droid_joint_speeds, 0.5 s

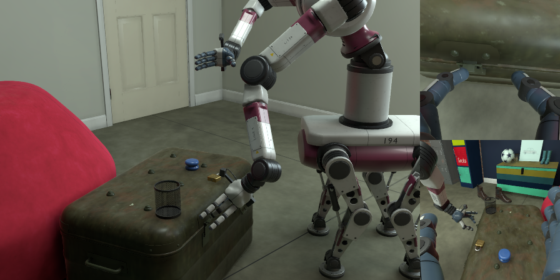R joints 125 57 43 109 47 -41 -71, 603 -115 769, 26 96 -7, 97 -26 1, 126, tips 0 -75 145, 23 74 147, 0 74 147, -23 74 147. L joints 87 -2 -39 71 -19 71 120, 583 360 363, 65 -27 -71, -38 -92 0, 51, tips 0 35 145, 23 -103 129, 0 -33 146, -23 -103 129. Torso joints 42. Camera 530 1829 1096, 5 -95 -32, -100 -5 -2

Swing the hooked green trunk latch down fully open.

[0.00, 0.00, 0.00, 0.00, 0.00, 0.00, 0.00, 0.00, 0.000, 0.000, 0.000, 0.000, 0.000, 0.000, 0.000, 0.000, 0.000, 0.000, 0.000, 0.000, -0.02, 0.00, 0.00, -0.10, -0.02, -0.07, 0.01, 0.60, 0.000, 0.000, 0.000, 0.000, 0.000, 0.000, 0.000, 0.000, 0.000, 0.000, 0.000, 0.000, 0.000]
